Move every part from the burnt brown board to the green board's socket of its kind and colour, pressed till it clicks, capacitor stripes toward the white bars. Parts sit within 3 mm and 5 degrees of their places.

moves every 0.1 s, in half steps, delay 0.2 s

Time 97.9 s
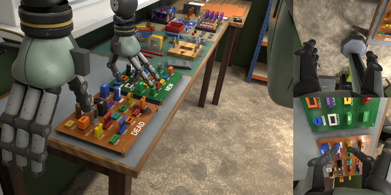C530 R486598447505600498592495461026t500478645i523603629m500521646r477600632e535497490 L469563335501600500535500594126t500576645i523426647m500426647r477426647e485472266

R452498405e436510423
R452498405500500503500e442508420
R454500405e446492410
R457504410e453488409
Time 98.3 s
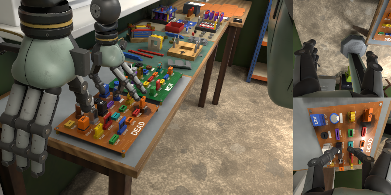C530 R475598426504600498592496461026t500478645i523603629m500521646r477602629e521498475 L469563335501600500535500594126t500576645i523426647m500426647r477426647e485472266

R461510420e461504418
R474522447e474520442
R486532472e483528463
R496530490
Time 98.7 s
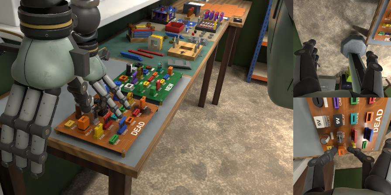C530 R465599406503600498592497461026t500478645i523603629m500521646r477602629e510497456 L469564335501600500535500594126t500576645i523426647m500426647r477426647e485472266

R501522499
R503510500
hold
hold
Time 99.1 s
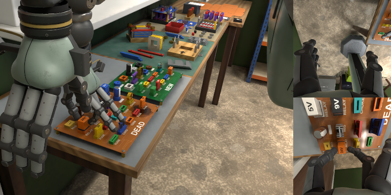C530 R463606402503600498592496461026t500478645i523603629m500521646r477603629e508502451 L469563335501600500535500594126t500576645i523426647m500426647r477426647e485472266

hold
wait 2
R503498503
R504500504
hold
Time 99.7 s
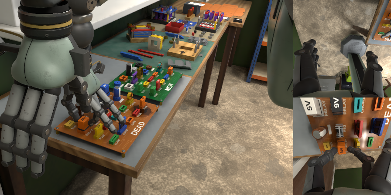C530 R463606402503600498592497461026t500478645i523603629m500521646r477603629e508502451 L469564335501600500535500594126t500576645i523426647m500426647r477426647e485472266

hold
R501498501
hold
R501498501501500501500t500503500m500497500
Rt500504500m500495500
R501500499t500504500
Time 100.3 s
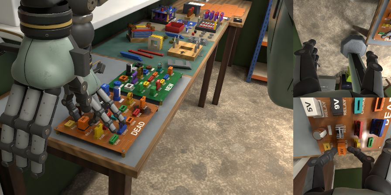C530 R463606402503600498592497461026t500478645i523603629m500521646r477603629e508502452 L469564335501600500535500594126t500576645i523426647m500426647r477426647e485472266

Rt500504500m500495500
R503498500500498500500t500499500m500495500
Rt500505498i500499501m500491497r500499501
Rt500518492i500495504m500473486r500495504
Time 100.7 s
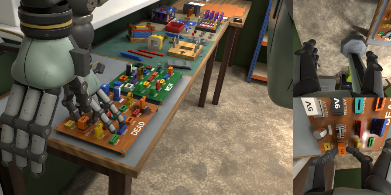C530 R463606402502600499592497461018t500481645i523603629m500517647r477603629e508502451 L469564335501600500535500594126t500576645i523426647m500426647r477426647e485472266

Rt500530484i500494505m500459472r500494505
Rt500533481i500494505m500456468r500494505
Ri500494505r500494505
Ri500494505m500456468r500494505
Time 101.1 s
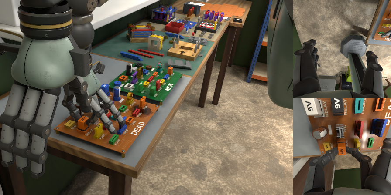C530 R463606402502600499593497462014t500483644i523599632m500514646r477599632e508502451 L469564335501600500535500594126t500576645i523426647m500426647r477426647e485472266

Ri500493505r500493505
Ri500494504r500494504
R503494500
Ri500496502r500496502
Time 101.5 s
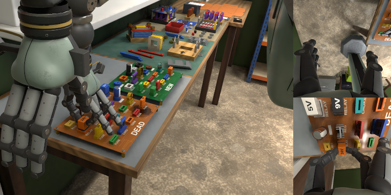C530 R463606402502600499593497462013t500484644i523592638m500514646r477592638e508502451 L469564335501600500535500594126t500576645i523426647m500426647r477426647e485472266

hold
Ri500496502r500496502
Ri500495503r500495502
hold
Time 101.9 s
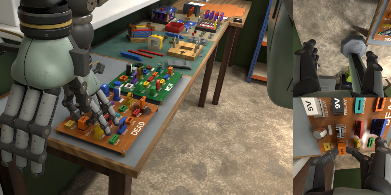C530 R463606402503600499592497462013t500484644i523586641m500514646r477586642e508502451 L469564335501600500535500594126t500576645i523426647m500426647r477426647e485472266

R503490500t500531482i500496502r500495502
R503484500
R503478500
R503470500
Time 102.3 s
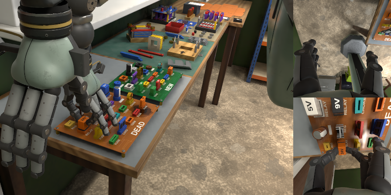C530 R463606402503600499593497462013t500484644i523581644m500514646r477580644e508502451 L469564335501600500535500594126t500576645i523426647m500426647r477426647e485472266

R503464500i500498500r500498501
R504474504
R505468514
R508458528
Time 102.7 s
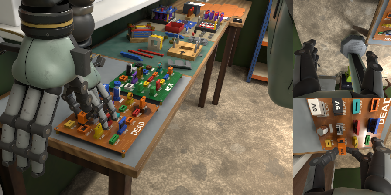C530 R463601402502600499593498462013t500484644i523579645m500514646r477578645e508499452 L469563335501600500535500594126t500576645i523426647m500426647r477426647e485472266

R516460557
R524470585
R527482602
R527494605500500497500
